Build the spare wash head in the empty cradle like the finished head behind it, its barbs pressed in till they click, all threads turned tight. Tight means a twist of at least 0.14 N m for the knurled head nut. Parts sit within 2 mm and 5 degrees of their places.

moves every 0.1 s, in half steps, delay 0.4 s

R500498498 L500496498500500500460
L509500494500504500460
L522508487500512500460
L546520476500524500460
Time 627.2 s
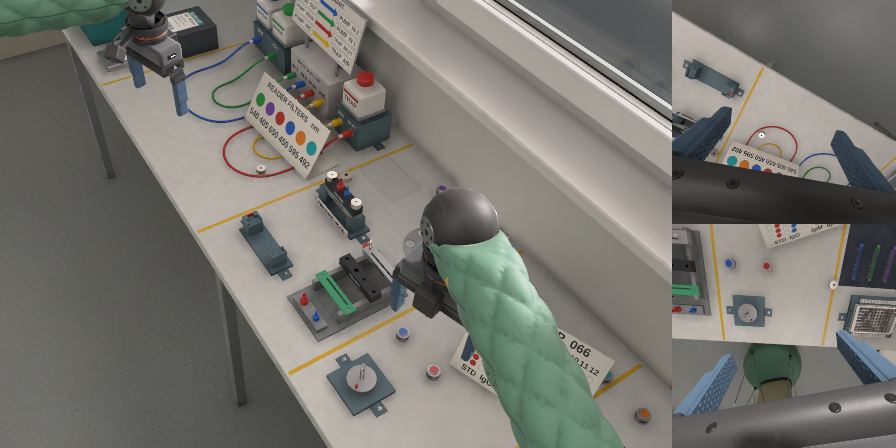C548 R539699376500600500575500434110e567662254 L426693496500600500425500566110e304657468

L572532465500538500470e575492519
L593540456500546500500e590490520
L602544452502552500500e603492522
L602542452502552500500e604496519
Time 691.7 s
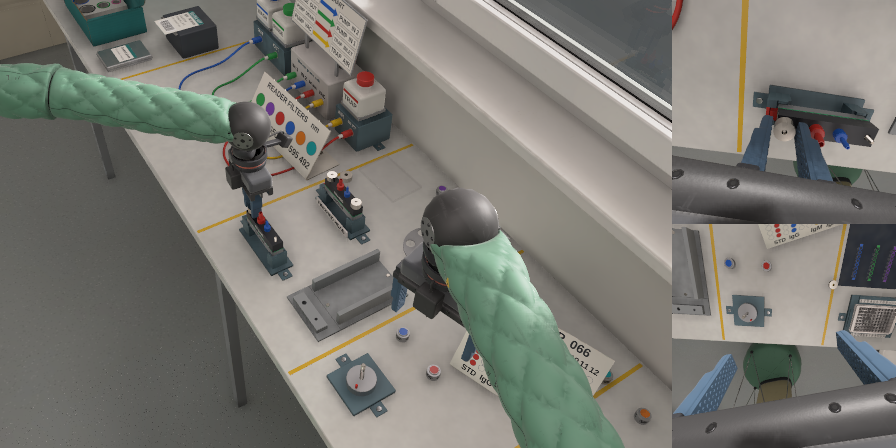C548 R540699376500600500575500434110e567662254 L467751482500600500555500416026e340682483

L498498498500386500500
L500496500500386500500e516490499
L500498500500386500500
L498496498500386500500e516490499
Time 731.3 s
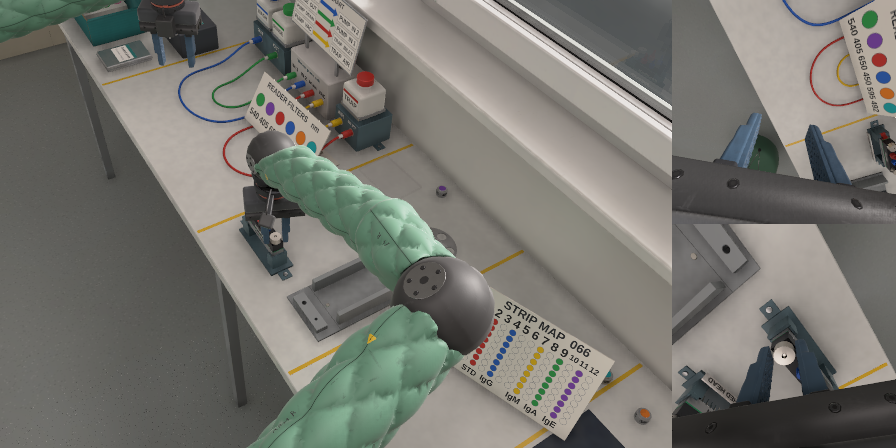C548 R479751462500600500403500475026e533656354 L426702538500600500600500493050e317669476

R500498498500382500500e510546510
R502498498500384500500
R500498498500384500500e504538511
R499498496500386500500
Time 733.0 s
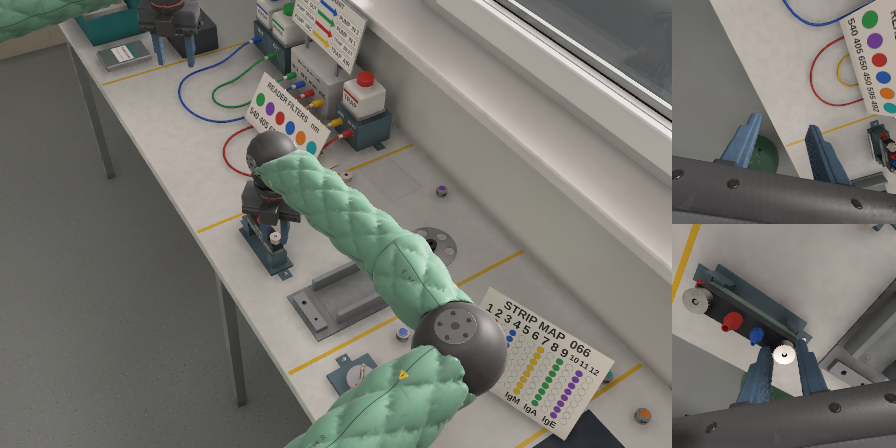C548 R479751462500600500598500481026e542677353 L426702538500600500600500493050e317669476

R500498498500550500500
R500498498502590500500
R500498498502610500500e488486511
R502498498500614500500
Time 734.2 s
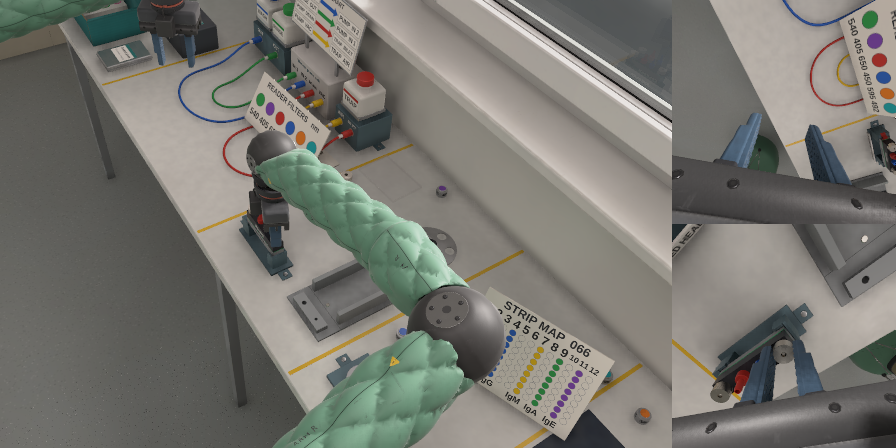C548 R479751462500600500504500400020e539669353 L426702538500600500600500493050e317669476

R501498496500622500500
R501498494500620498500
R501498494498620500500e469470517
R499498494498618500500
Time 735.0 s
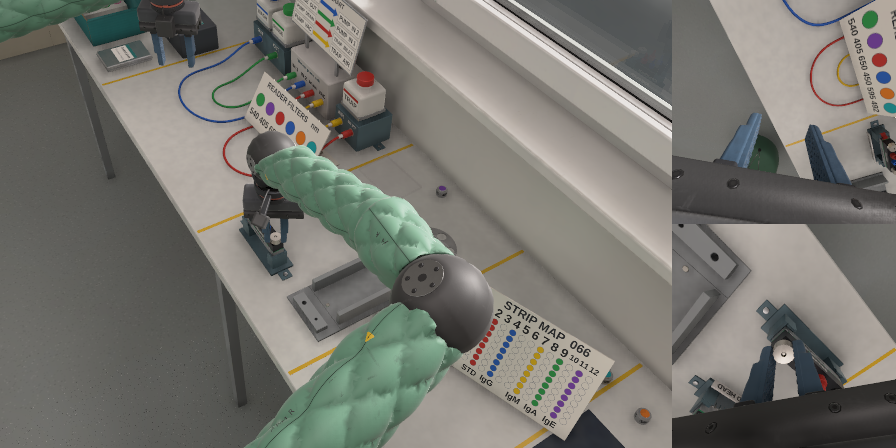C548 R479751463499600501402499521020e531651354 L426703538500600500600500493050e317669476

R499498496500620500500
R499498496500620500500
R499498496500620500500
R499496496500618500510
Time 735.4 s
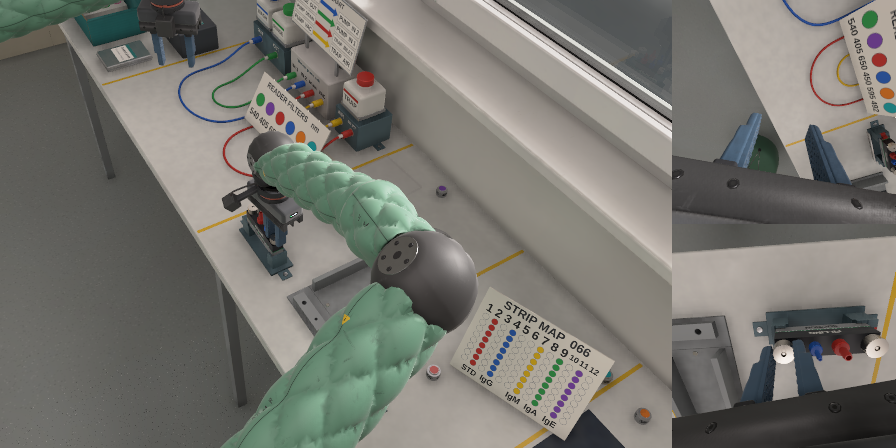C548 R479751462500600501442499582020e526645354 L426702538500600500600500493050e317669476

R500496498500580500505
R502496498500536500500
hold
R501496496500498500500
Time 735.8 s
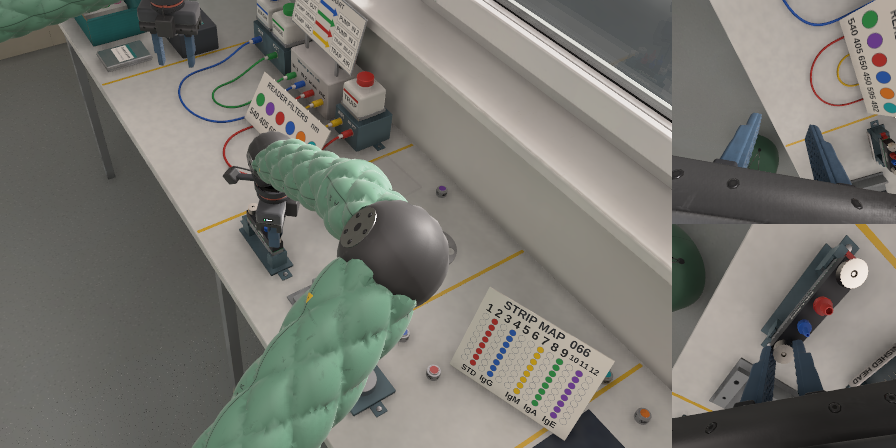C548 R479751462500600501534499594020e513632356 L426702538500600500600500493050e317669476

R499496496500460500500
R499498496500416500500e537550509
R502500498500386500500
R500498498500380500500
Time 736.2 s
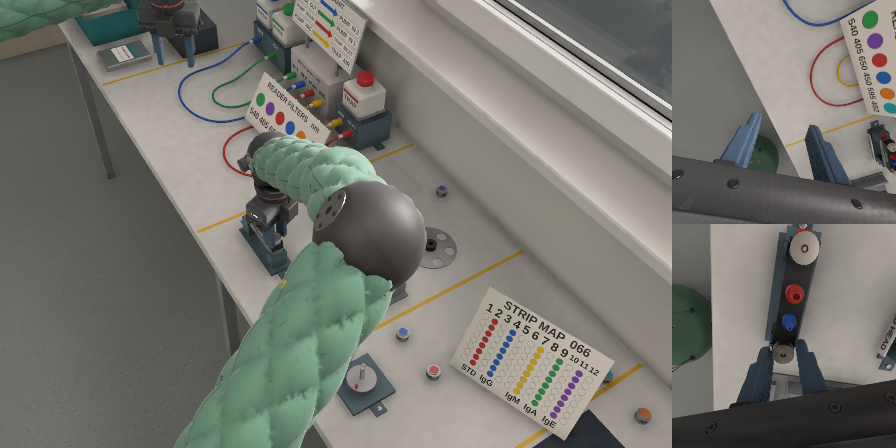C548 R479751462500600501557500582025e511630356 L426703538500600500600500493050e317669476

R500496498500378500500
R499496496500382500500
R499498496500382500500e535562509
R500498498502378500500
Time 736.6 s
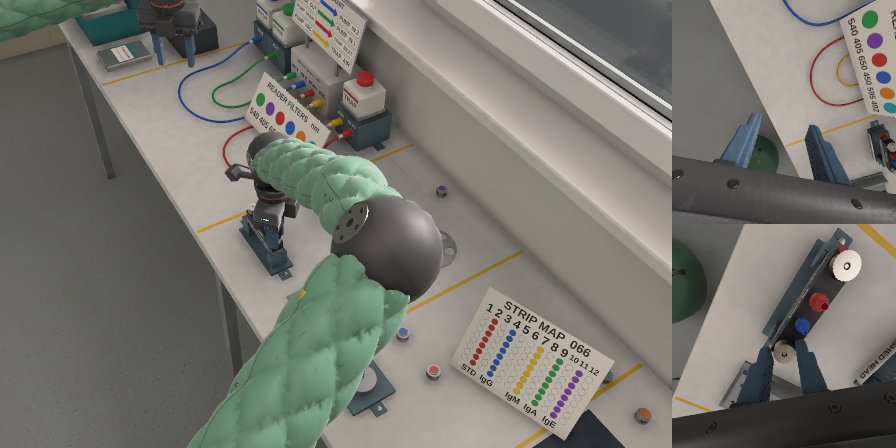C548 R479751462500600500501500600025e520639355 L426702538500600500600500493050e317669476

R500498498502380500500
R499498496500380500500
R500496498500378500500e520554510
R500496498500380500500
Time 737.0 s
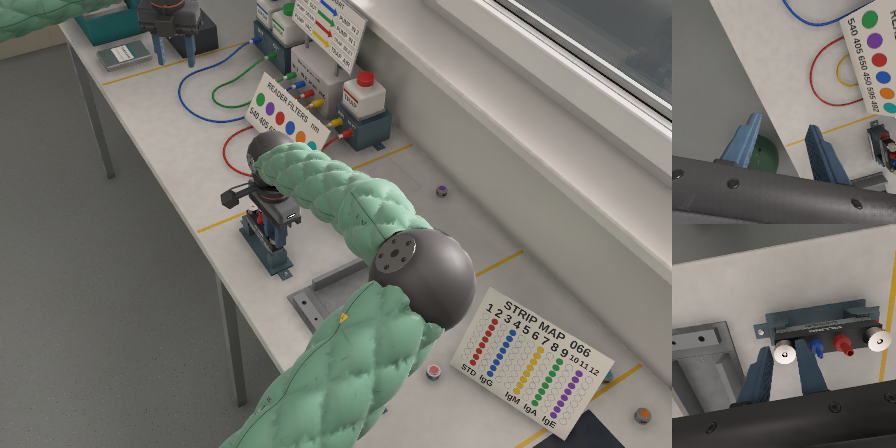C548 R479751462500600500425500566025e528649354 L426702538500600500600500493050e317669476

R500496498500382500500
R501498496500380500500e517556511
R499498496500382500500
R500498498502378500500e510546510
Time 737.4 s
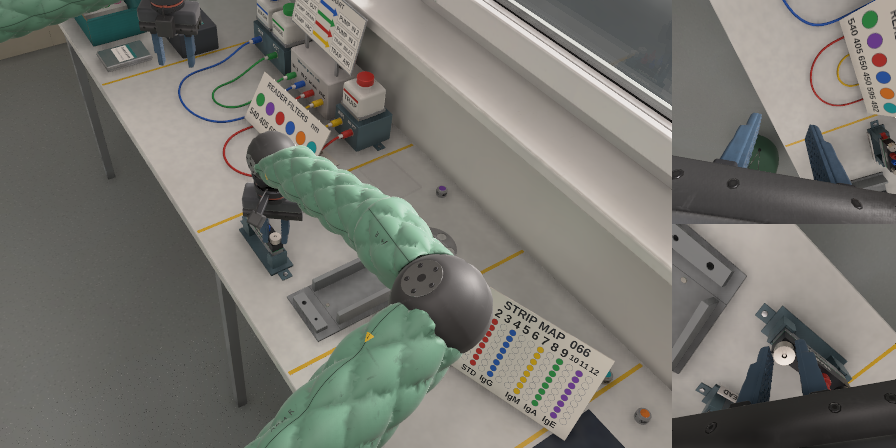C548 R479751462500600500400500497025e533656354 L426702538500600500600500493050e317669476

R500498498500378500500
R500496498500380500500
R499498496500382500500e506542511
R501498496500384500500
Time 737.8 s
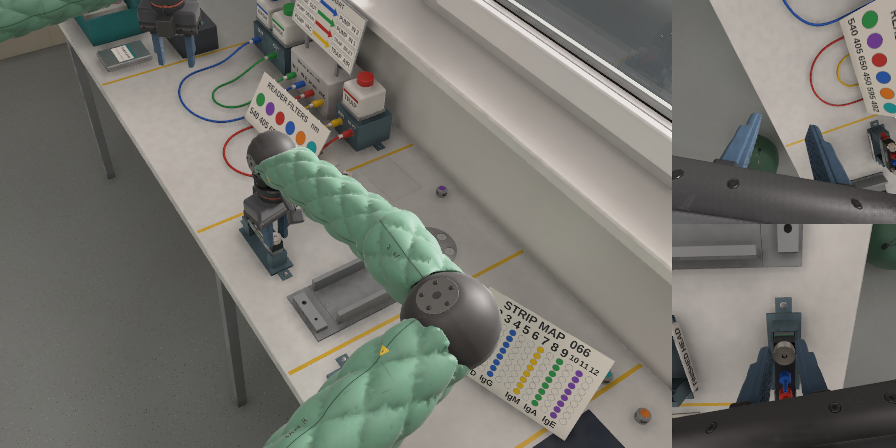C548 R479751462500600500435500424025e537664353 L426702538500600500600500493050e317669476

R500496498500386500500
R500498498500386500500e502538512
R500498498500386500500
R499498496500386500500
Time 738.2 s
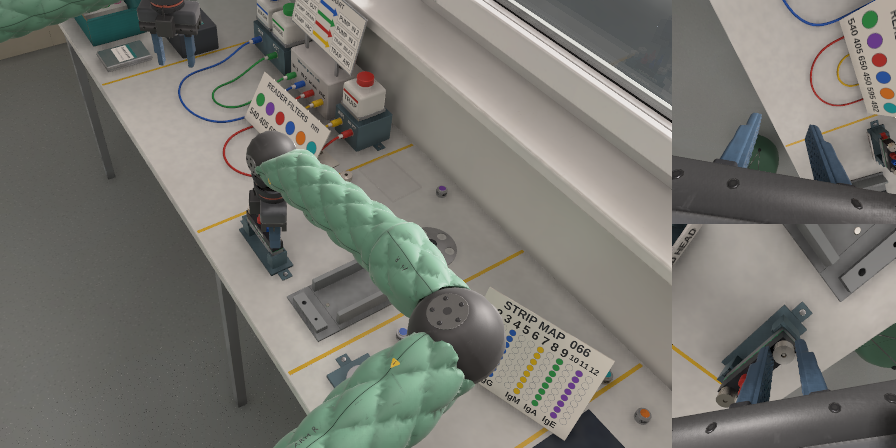C548 R479751462500600500515500401025e540671353 L426702538500600500600500493050e317669476

R499496496500410500500
R500496498500454500500e494516511
R500496498500486500500
R500496498
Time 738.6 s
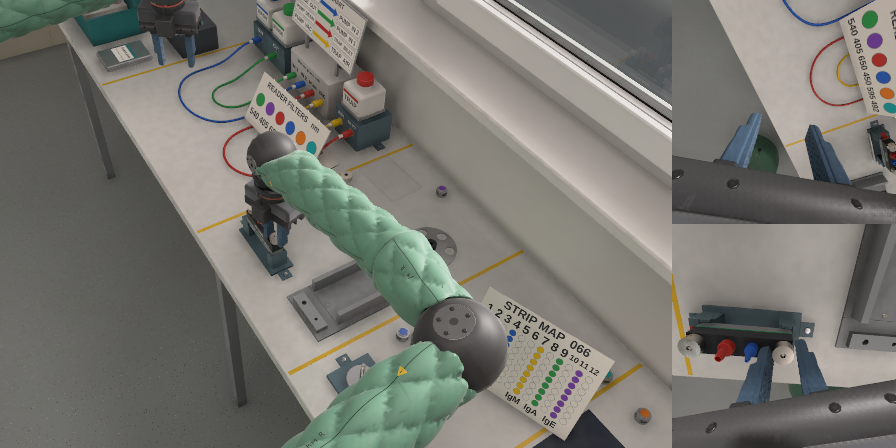C548 R479751462500600500583500444025e542676353 L426702538500600500600500493050e317669476

hold
R502498498502500500474
hold
hold
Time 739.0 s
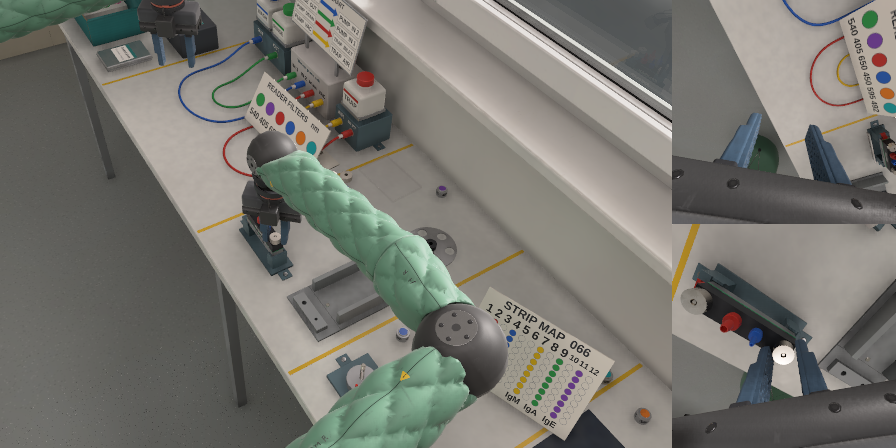C548 R479751462500600500598500481025e542678353 L426702538500600500600500493050e317669476

hold
R499496496500524500500
R499498496500568500500
R499498496500602500500e488492513
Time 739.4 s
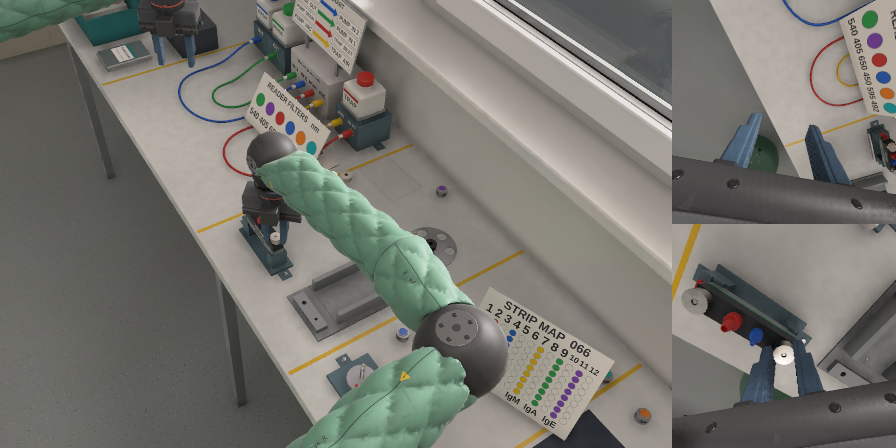C548 R479751462500600501598500481020e542678353 L426702538500600500600500493050e317669476

R499498496500614500500
R499498496500618502500e486484511
R499498496500620502500
R499496496500618500500
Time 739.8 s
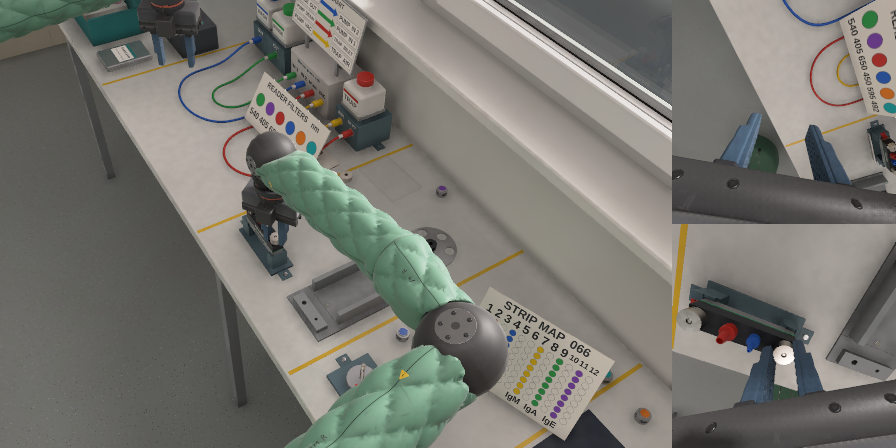C548 R479751462500600501583500444020e542676353 L426702538500600500600500493050e317669476

R499496496500618500500e482480514
R501496496500620500500
R501496496500620500500
R501496496500620500500e482480512
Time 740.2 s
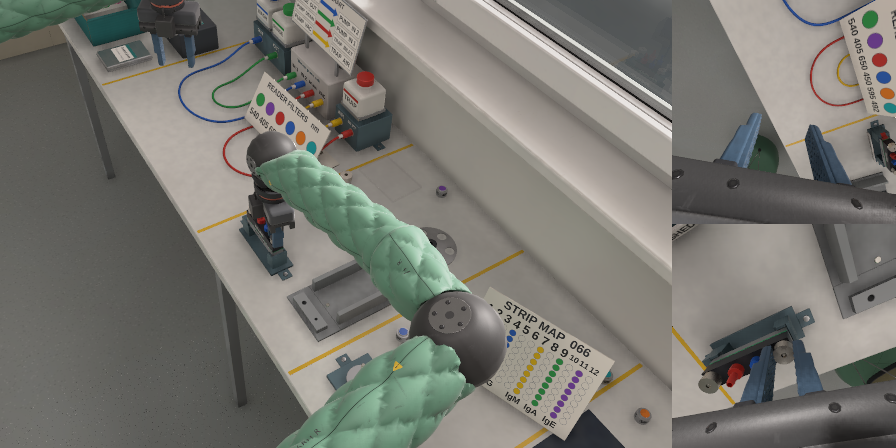C548 R479751462500600500524500403020e540672353 L426702538500600500600500493050e317669476

R501496496500620500500
R501496496500620500500e475472515
R501496496500620500500
R501496496500618500500
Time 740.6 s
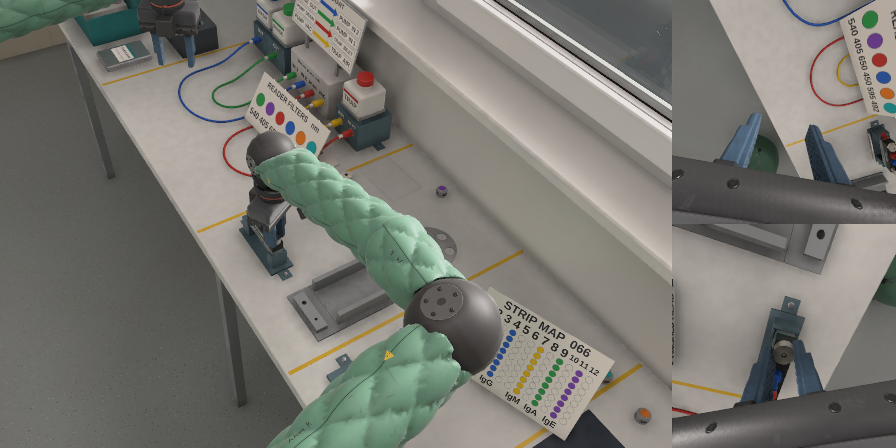C548 R479751462500600500434500424020e537664353 L426702538500600500600500493050e317669476

R501496496500618500500e471472516
R501496496500618500500
R499496496500620498500
R499496496500612498500
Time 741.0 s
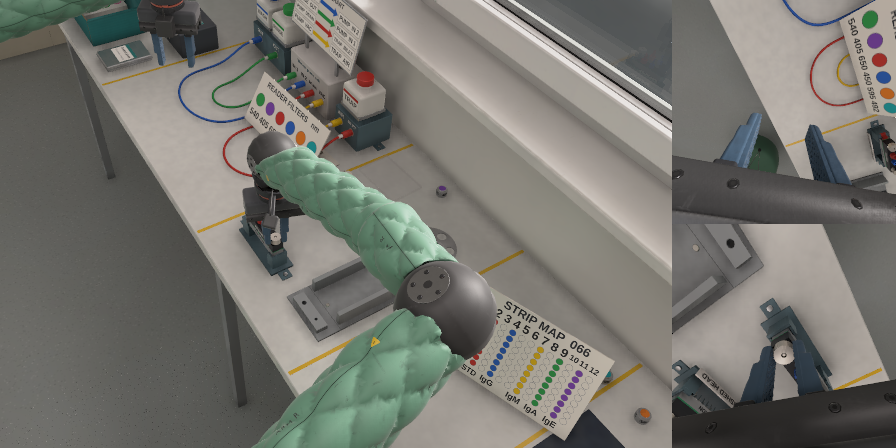C548 R479751462499600500401499489020e534658353 L426702538500600500600500493050e317669476

R501496496500594500500e467476519
R501496496500582502500
R501496496500574500500
R501496496500562498500
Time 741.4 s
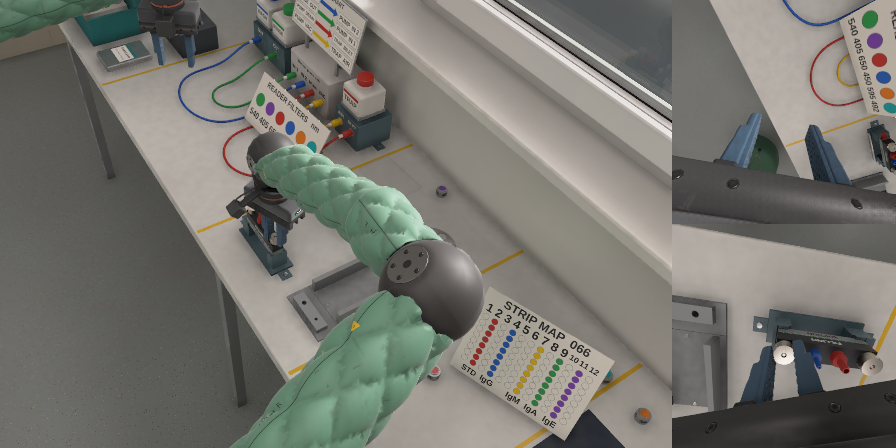C548 R479751462500600501432500573020e527647354 L426702538500600500600500493050e317669476

R502496498500532500500
R502496498500512500500
hold
hold
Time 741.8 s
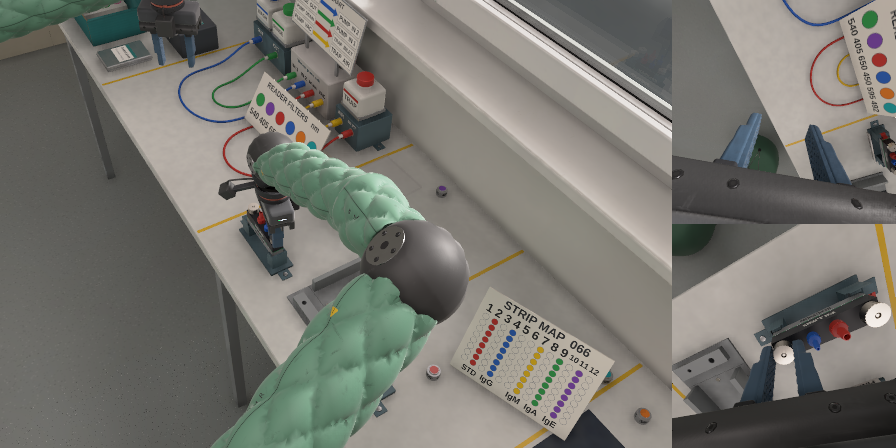C548 R479751462500600501473499596020e524642355 L426702538500600500600500493050e317669476

R501496496500500500510
R501496496500500500508
hold
R500496498
R500490498
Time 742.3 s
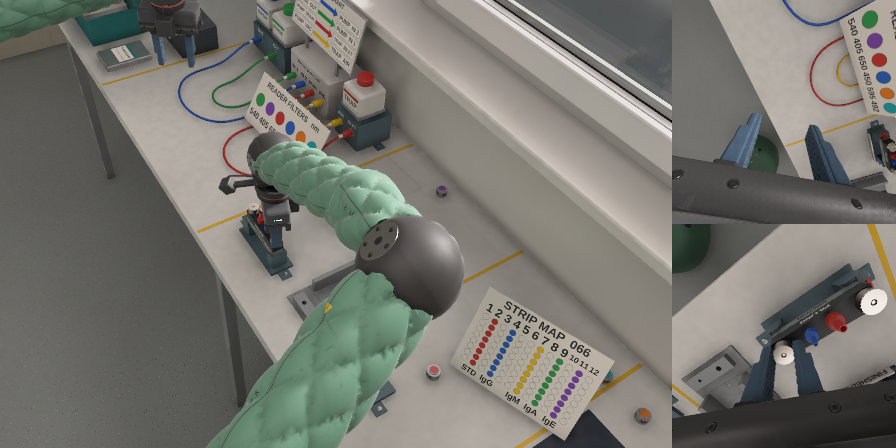C548 R479751462500600500482499598020e522641355 L426702538500600500600500493050e317669476

R500478498
R498454492500500500521
R496426480
R495404464
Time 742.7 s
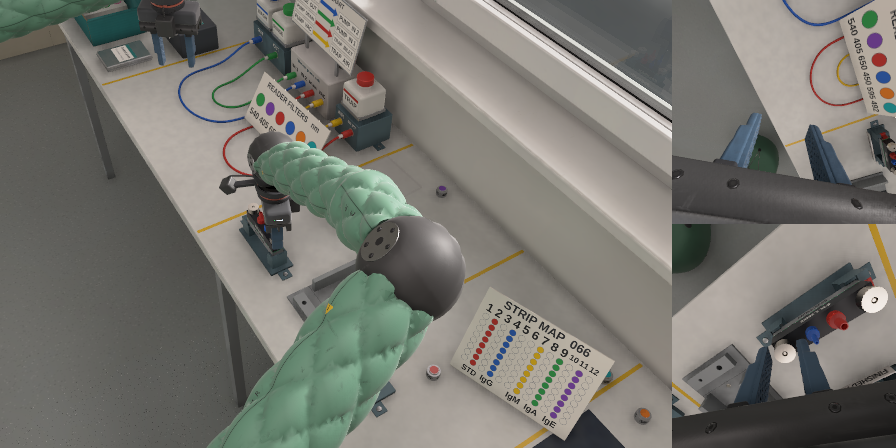C548 R479751462500600500482500598028e522641355 L426702538500600500600500493050e317669476

R493396446
R493404438e500454453
R493422444
R495438456
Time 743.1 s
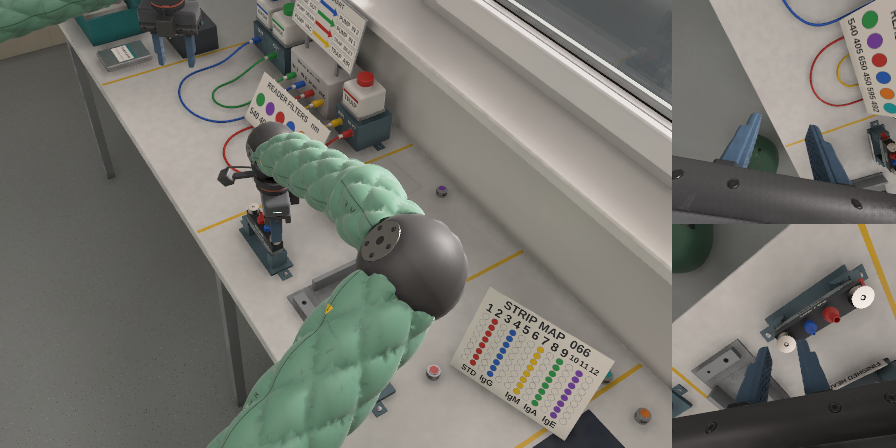C548 R479743461500600500482500598030e522637352 L426703538500600500600500493050e317669476

R496460472
R499476484
hold
R501494494
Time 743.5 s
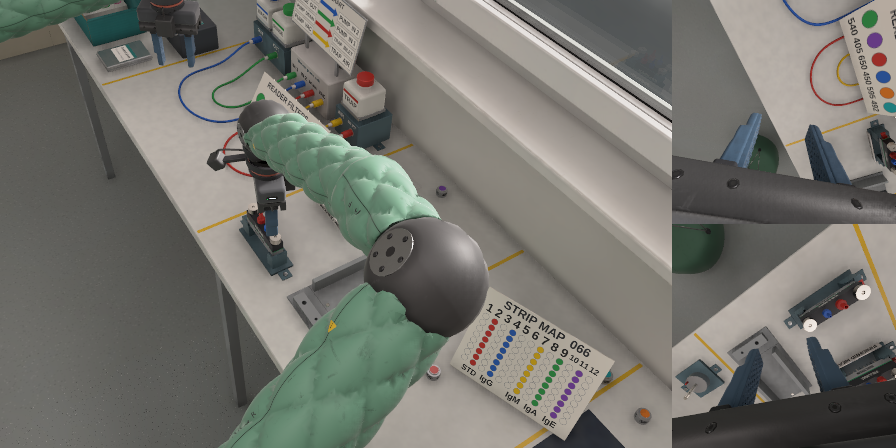C548 R477722449500600501482499598049e523623337 L426702538500600500600500493050e317669476

hold
hold
hold
hold
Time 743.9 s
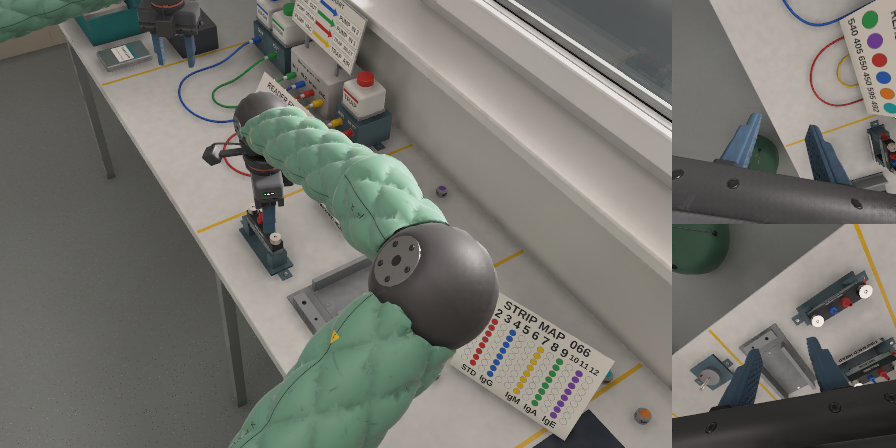C548 R477719447500600500482500598049e524622335 L426703538500600500600500493050e317669476

hold
hold
hold
hold
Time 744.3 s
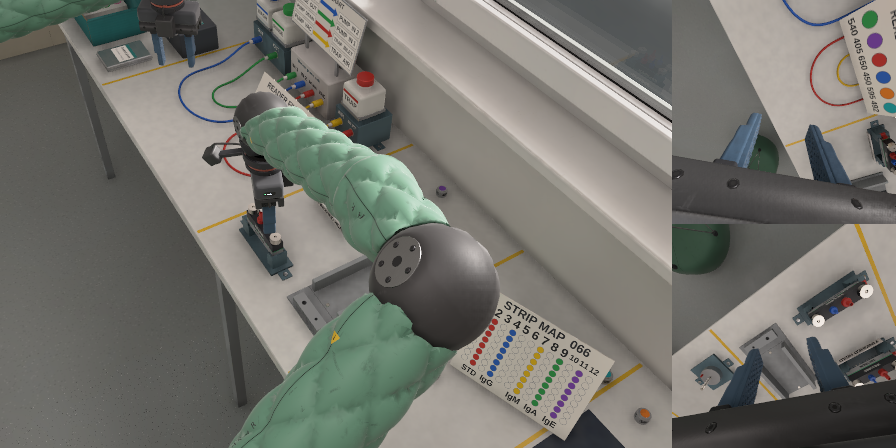C548 R477719446500600500482500598049e524622334 L426702538500600500600500493050e317669476

hold
hold
hold
hold
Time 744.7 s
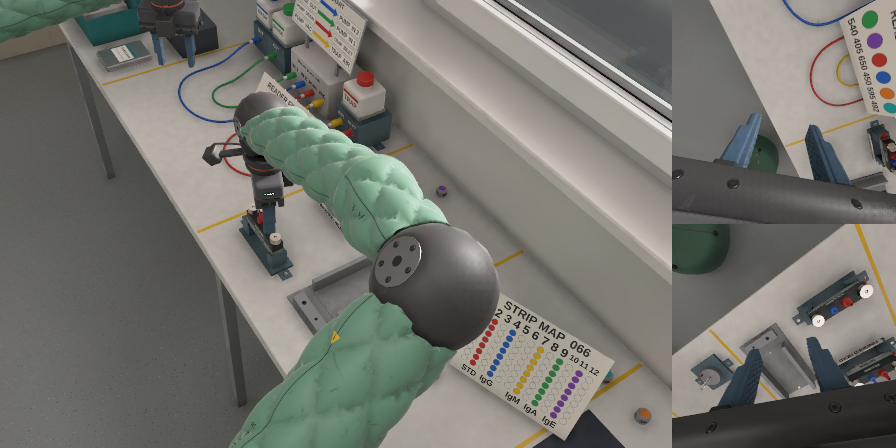C548 R477719446500600500482500598049e524622334 L426702538500600500600500493050e317669476

hold
hold
hold
hold
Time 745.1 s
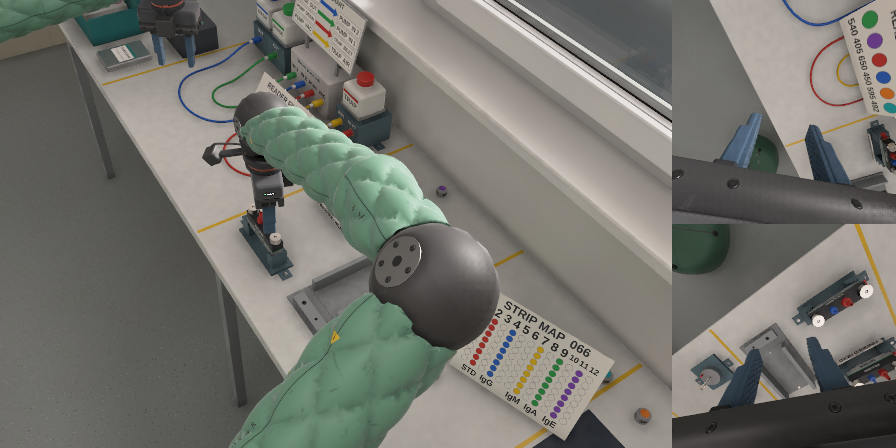C548 R477719446500600500482500598049e524622334 L426702538500600500600500493050e317669476

done
